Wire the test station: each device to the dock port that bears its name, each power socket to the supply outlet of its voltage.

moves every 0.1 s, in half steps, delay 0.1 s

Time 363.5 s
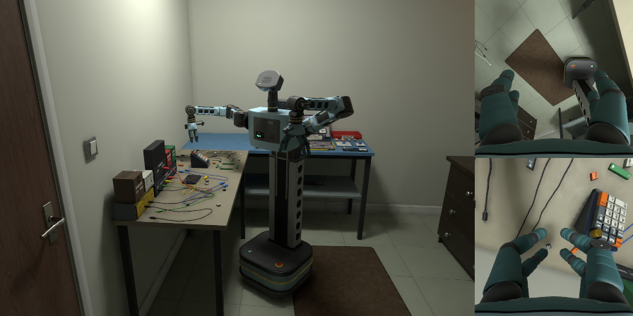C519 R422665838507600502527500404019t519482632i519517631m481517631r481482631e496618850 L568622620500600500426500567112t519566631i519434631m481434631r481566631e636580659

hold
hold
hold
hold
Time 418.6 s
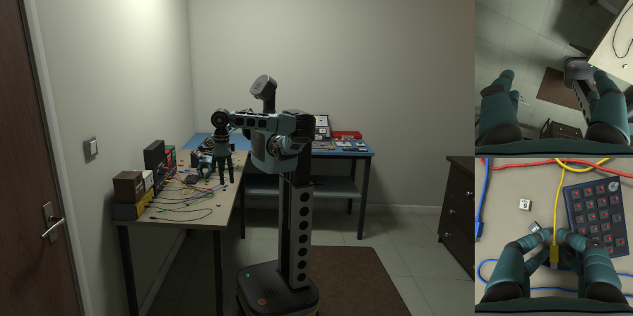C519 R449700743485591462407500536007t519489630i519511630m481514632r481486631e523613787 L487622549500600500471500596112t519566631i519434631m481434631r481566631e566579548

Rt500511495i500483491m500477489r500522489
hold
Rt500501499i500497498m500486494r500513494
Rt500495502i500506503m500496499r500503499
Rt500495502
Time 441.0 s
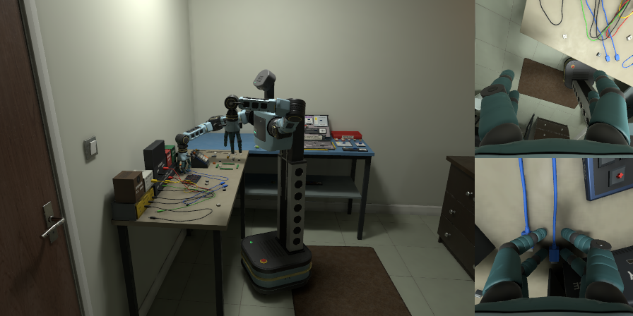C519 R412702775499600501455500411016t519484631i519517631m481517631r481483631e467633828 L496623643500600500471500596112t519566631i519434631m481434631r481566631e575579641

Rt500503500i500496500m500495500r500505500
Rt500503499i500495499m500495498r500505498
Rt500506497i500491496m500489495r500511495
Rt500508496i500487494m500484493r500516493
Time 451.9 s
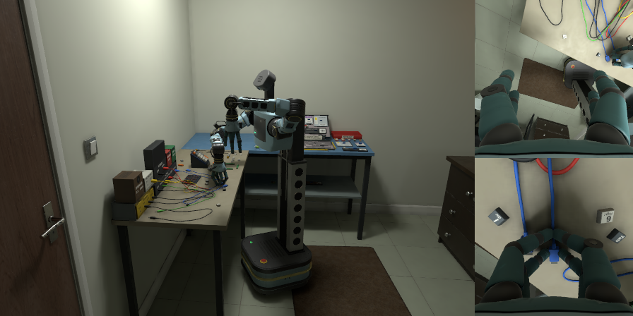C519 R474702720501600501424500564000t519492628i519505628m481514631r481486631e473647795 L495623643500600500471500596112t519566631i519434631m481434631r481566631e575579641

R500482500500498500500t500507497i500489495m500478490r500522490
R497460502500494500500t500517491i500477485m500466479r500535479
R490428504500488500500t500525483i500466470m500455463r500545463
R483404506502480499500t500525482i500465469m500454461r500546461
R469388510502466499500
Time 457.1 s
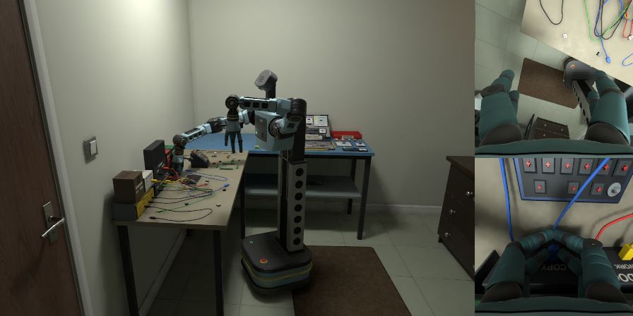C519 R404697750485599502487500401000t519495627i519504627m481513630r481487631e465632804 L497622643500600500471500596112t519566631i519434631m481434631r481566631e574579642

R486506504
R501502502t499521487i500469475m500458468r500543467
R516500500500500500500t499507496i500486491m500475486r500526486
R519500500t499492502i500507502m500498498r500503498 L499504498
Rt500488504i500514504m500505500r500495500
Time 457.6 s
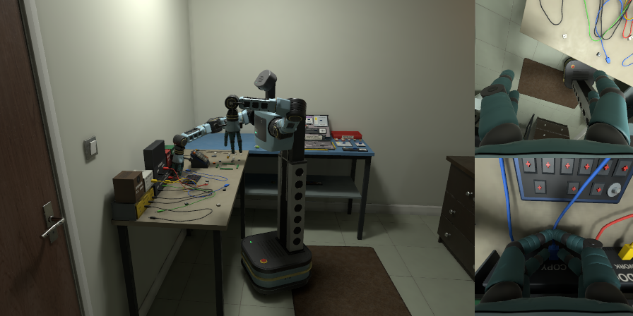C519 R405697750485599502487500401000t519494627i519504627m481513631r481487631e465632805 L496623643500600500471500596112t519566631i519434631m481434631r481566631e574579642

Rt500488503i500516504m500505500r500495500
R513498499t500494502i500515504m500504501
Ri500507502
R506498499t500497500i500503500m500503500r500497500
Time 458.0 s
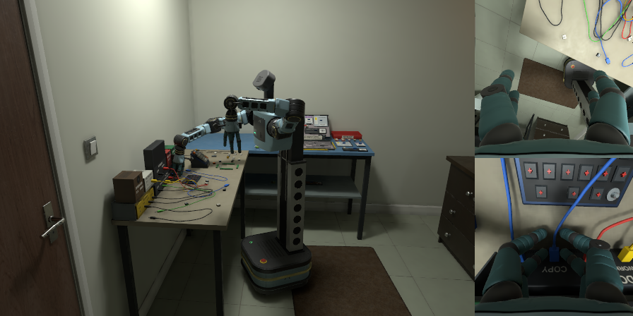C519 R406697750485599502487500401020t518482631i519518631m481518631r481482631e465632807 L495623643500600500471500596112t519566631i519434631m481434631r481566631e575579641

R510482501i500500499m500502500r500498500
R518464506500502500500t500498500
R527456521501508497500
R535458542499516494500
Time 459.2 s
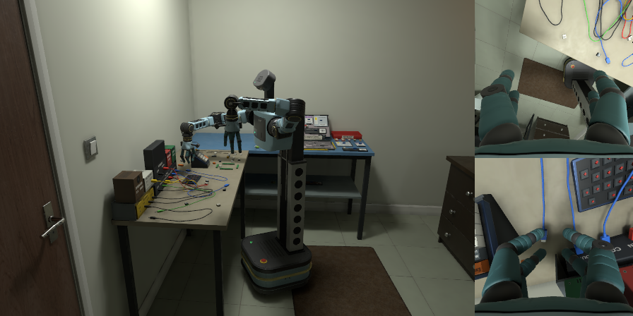C519 R421683776498600500453499412025t518479631i519521631m481520631r481480631e469627837 L495623643500600500471500596112t519566631i519434631m481434631r481566631e575579641

R509548515
R506550506
R504536500
hold
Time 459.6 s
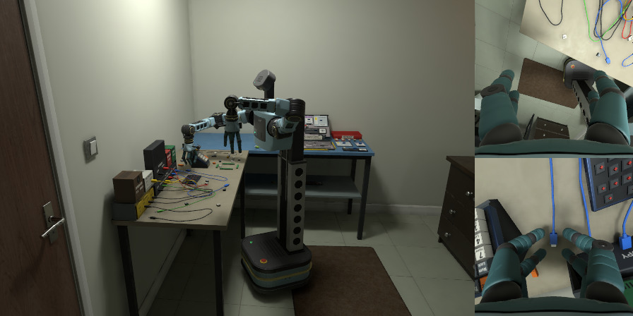C519 R422689780501600499449500414025t518479631i519521631m481520631r481480631e471629840 L495623643500600500471500596112t519566631i519434631m481434631r481566631e575579641

hold
R504500500
hold
hold
R504516500501502502500
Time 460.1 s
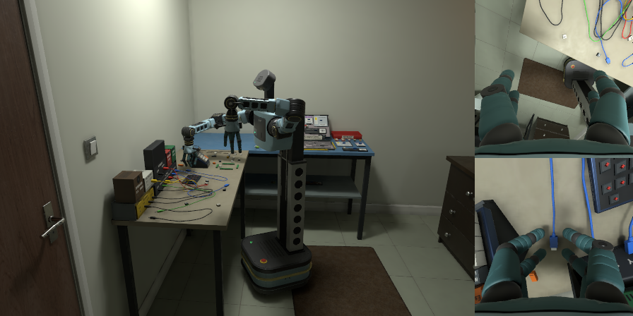C519 R422691780501600500449500414025t518479631i519521631m481520631r481480631e471630840 L495623643500600500471500596112t519566631i519434631m481434631r481566631e575579641

R504532500502504503500
R504548500
R504550500
R504544500501502502500
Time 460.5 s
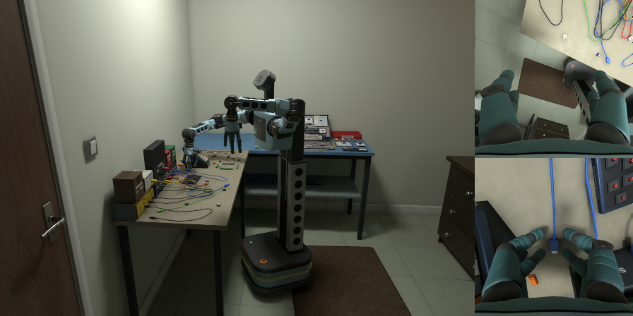C519 R422696780500600500447500415025t518479631i519521631m481520631r481480631e471632840 L495623643500600500471500596112t519566631i519434631m481434631r481566631e575579641

R503532498
R503518498
hold
hold
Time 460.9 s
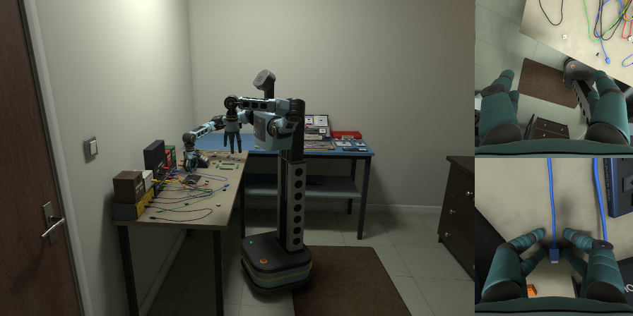C519 R422702780500600501447501415025t518479631i519521631m481520631r481480631e472634839 L495623643500600500471500596112t519566631i519434631m481434631r481566631e575579641

Rt500506500i500495500m500495500r500506500
Rt500510500i500490500r500510500
Rt500505500m500495500r500505500
Rt500505500i500496500m500495500r500505500
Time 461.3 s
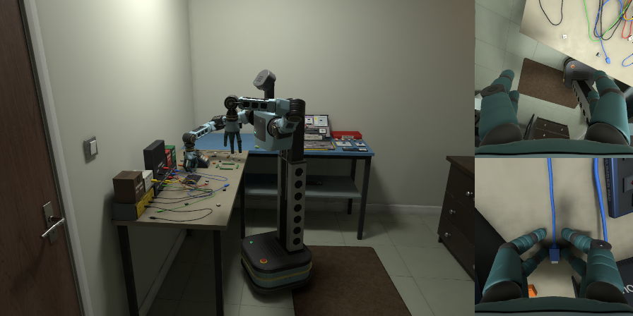C519 R423702780500600501447500415017t518484631i519517631m481518631r481484631e472634839 L496623643500600500471500596112t519566631i519434631m481434631r481566631e575579641

Rt500502499i500499499m500497499r500503499
Rt500506497i500494497m500491496r500510496
Rt500508496i500488494m500485494r500515493
Rt500508497i500487495m500484494r500517493
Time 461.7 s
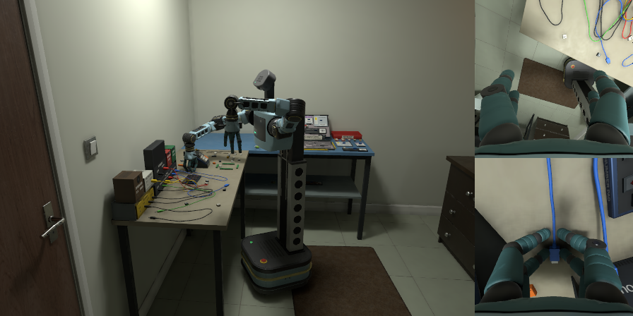C519 R422702780499600501447500415006t518489630i519511630m481516631r481486631e472634839 L495623643500600500471500596112t519566631i519434631m481434631r481566631e575579641

Ri500491496
Rm500484494
Rt500505498
R504500500r500517493 L504504500
Rm500483493
hold
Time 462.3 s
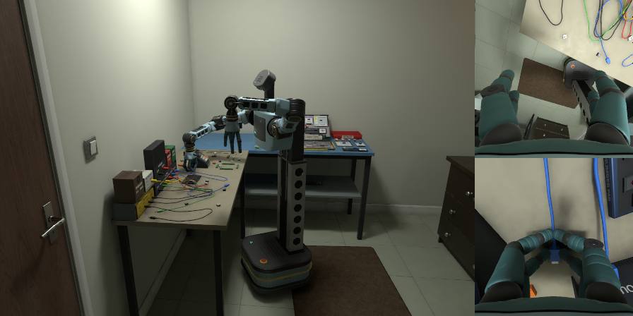C519 R422702780499600501447500415000t518493629i519506628m481515631r481487631e472634839 L495623643500600500471500596112t519566631i519434631m481434631r481566631e575579641

Ri500492496
hold
Rt500506498i500491496m500482493r500518492
R504486500t500513493i500480488m500471485r500528484
R504468500t500520488i500471479m500462475r500538474
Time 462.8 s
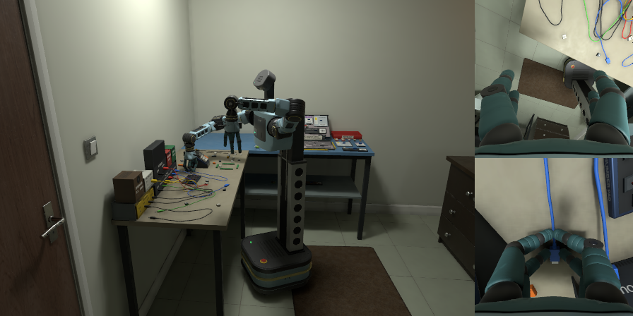C519 R423702780500600501447500415000t518493629i519506628m481515631r481488631e472634839 L495623643500600500471500596112t519566631i519434631m481434631r481566631e575579641

R502436499t500525482i500464469m500455464r500545463
R503406498t500526482i500464468m500455463r500545461
R500390488501496502500r500545461
R497390476501492502500t500525482
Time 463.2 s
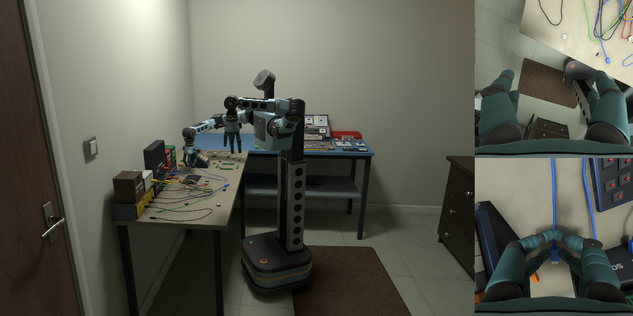C519 R422690780499600500447500415000t518495628i519504628m481514630r481488631e471631840 L495623643500600500471500596112t519566631i519434631m481434631r481566631e575579641

R489398451502484503500
R479406424502476503500
R469432399503466505500
R463462382504460507500e469474376
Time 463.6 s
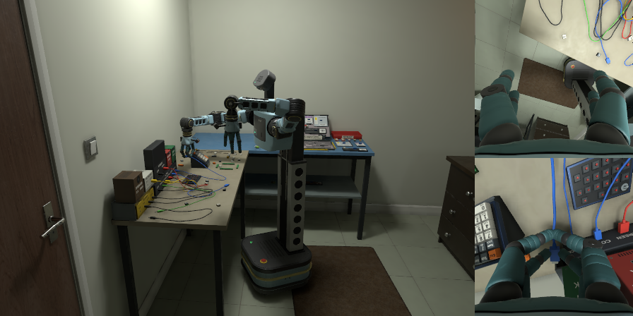C519 R419673772497600501456500410000t518495628i519504628m481514630r481488631e468626834 L495623643500600500471500596112t519566631i519434631m481434631r481566631e575579641

R464494379502460508500
R464514384502460511500
R472524405501466509500 L506500499
R479524428500474507500
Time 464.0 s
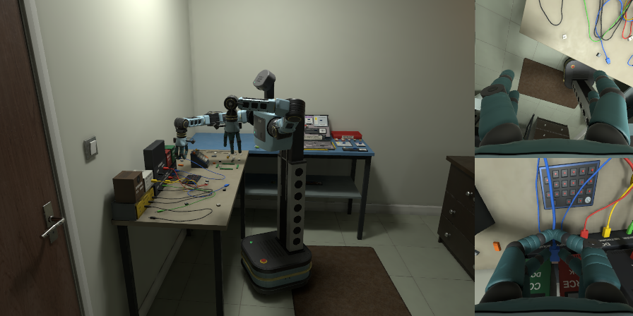C519 R412671751494600502478500402000t518495628i519504628m481514630r481488631e463622814 L495623643500600500471500596112t519566631i519434631m481434631r481566631e575579641

R490516457499484506500
R498510478
R503504493499498503500
hold
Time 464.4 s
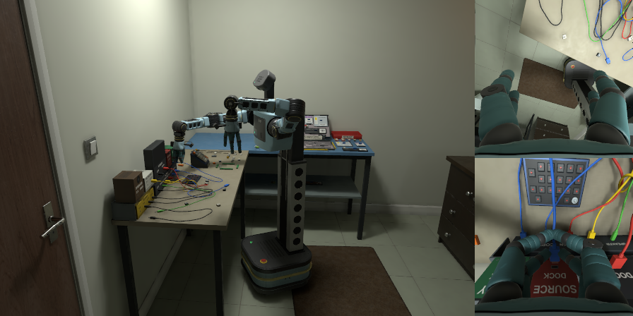C519 R410674744491600501487500401000t518495628i519504628m481514630r481488631e464622803 L495623643500600500471500596112t519566631i519434631m481434631r481566631e575579641

hold
R504502500
hold
R503502501
R501502502502502503500
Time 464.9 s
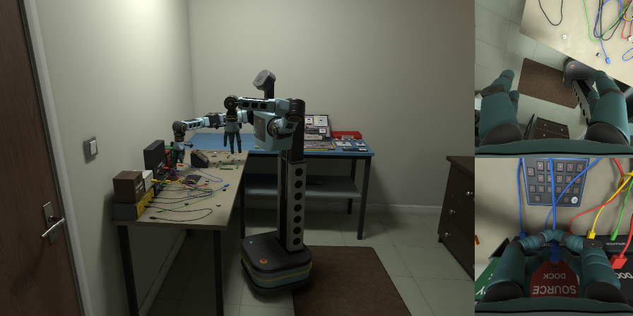C519 R410674744491600501487500401000t518495628i519504628m481514630r481488631e464622803 L495623643500600500471500596112t519566631i519434631m481434631r481566631e575579641

R498502501500504504500
R496502500500504504500
R496500500
R497500502
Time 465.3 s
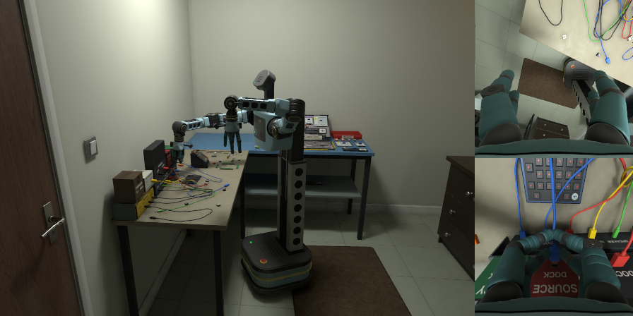C519 R408674744489599501486500401000t518495628i519504628m481514630r481488631e464622803 L495623643500600500471500596112t519566631i519434631m481434631r481566631e575579641

R497500502
R497500502
R497500502
R496500500501500502500
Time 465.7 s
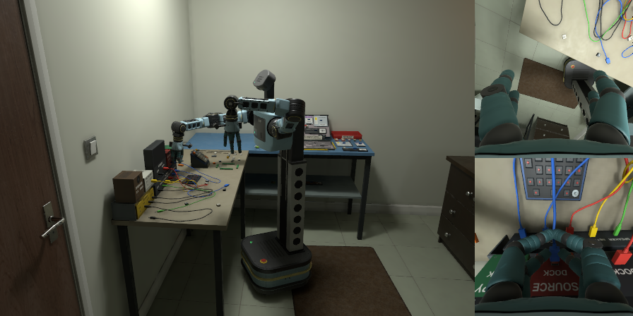C519 R407674744489599502485500401000t518495628i519504628m481514630r481488631e464622802 L495623643500600500471500596112t519566631i519434631m481434631r481566631e575579641

R494502501501500506500
R492502502502500508500
R490504504501500509500
R486504504501500509500
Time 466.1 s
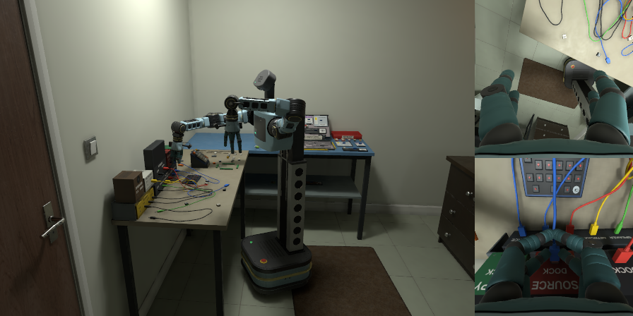C519 R406674744486599502485500401000t518495628i519504627m481514630r481488631e464622801 L496623643500600500471500596112t519566631i519434631m481434631r481566631e575579641

R483504503501500509500
R482504504
R477504505
R477504505
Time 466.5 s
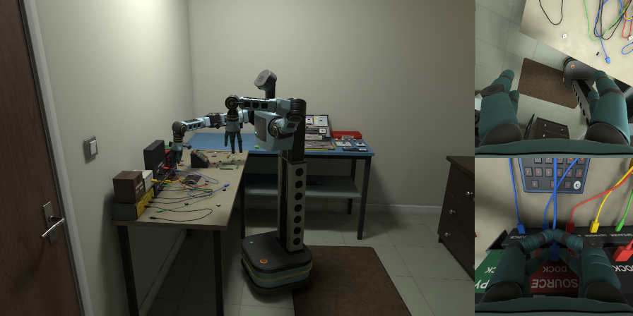C519 R404675745483598503486500401000t518495628i519504627m481514630r481488631e464622801 L496623643500600500471500596112t519566631i519434631m481434631r481566631e574579642

R477504505m500455463
hold
hold
hold
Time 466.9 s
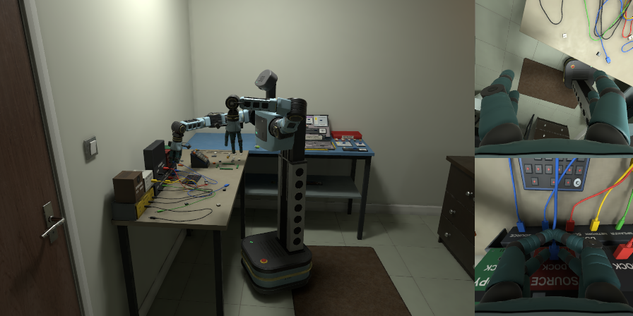C519 R404674745483598503486500401000t519494628i519504627m481514630r481488631e465622799 L497622643500600500471500596112t519566631i519434631m481434631r481566631e574578642

R498504501
R513502499500500500500t500521486i500469475m500460470r500541469
R516502500t500506496i500487492m500477488r500523487
Rt500492502i500508502m500498499r500500499
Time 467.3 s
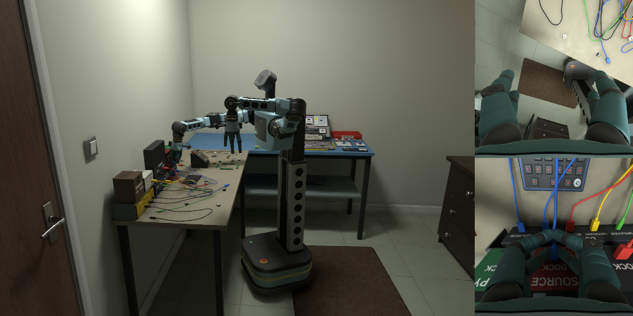C519 R404674745482598503486500401000t519494628i519504627m481514630r481488631e464622801 L495623643500600500471500596112t519566631i519434631m481434631r481566631e573578642

Rt500488504i500514504m500504501r500494501
Rt500487504i500515504m500504501
Rt500493502i500510503m500504501r500495501
R507496500t500496500i500506501m500504500r500495500
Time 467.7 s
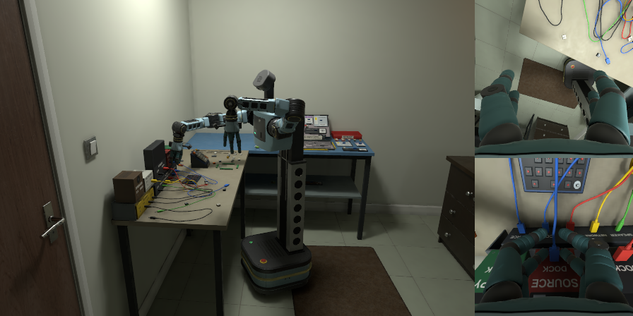C519 R405674745483598503486500401019t519482632i519517631m481517631r481483631e464622803 L495623643500600500471500596112t519566631i519434631m481434631r481566631e574579641

R512480497i500503500r500497500
R522462494500504500500
R540458485500518500500e501482497
R560468475499534498500
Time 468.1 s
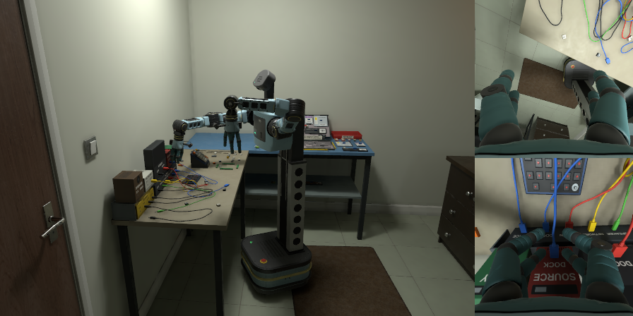C519 R407671744483598503484500401025t519479631i519520631m481521631r481479631e464621803 L495623643500600500471500596112t519566631i519434631m481434631r481566631e575579641

R582484461497554495500
R602496452498572492500
R614510444496584490500
R619522441496588493500
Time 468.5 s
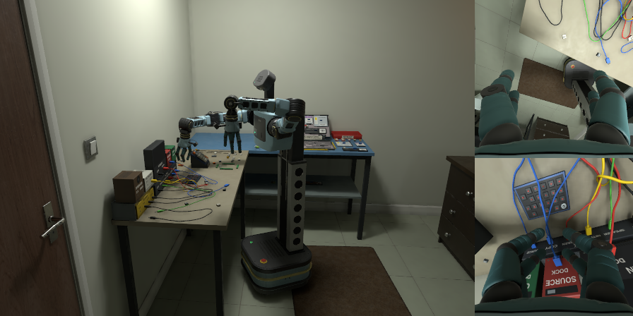C519 R420668738487599507453500412025t519479631i519520631m481521631r481479632e464620802 L495623643500600500471500596112t519566631i519434631m481434631r481566631e575579641

R617534442494588494500e509532469
R615540446494588494500
R614546449491588494500
R612548450491588494500
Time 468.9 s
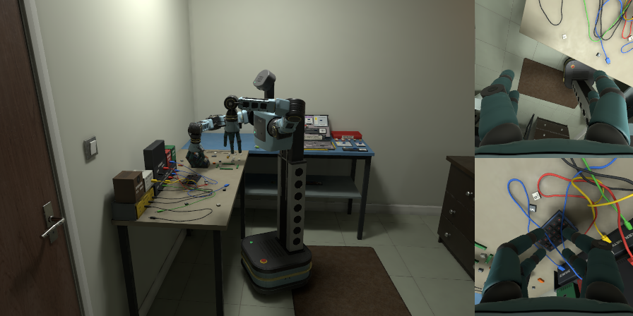C519 R440673728494599508415499447025t519479631i519521631m481521631r481479632e465625797 L495623643500600500471500596112t519566631i519434631m481434631r481566631e575579641

R612548453491588496500
R610548454492588498500
R609548456492588498500e518546484
R609548456491586501500
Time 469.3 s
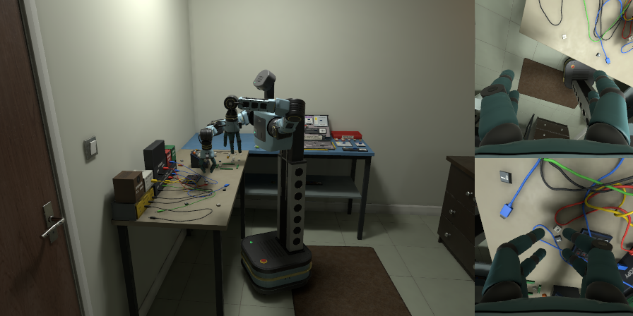C519 R459681720499600505400499496025t519479631i519521631m481521631r481479632e468633792 L495623643500600500471500596112t519566631i519434631m481434631r481566631e574579641

R605546461491582501500
R598542465492578502500
R581534471494564501500
R562526478496548500500
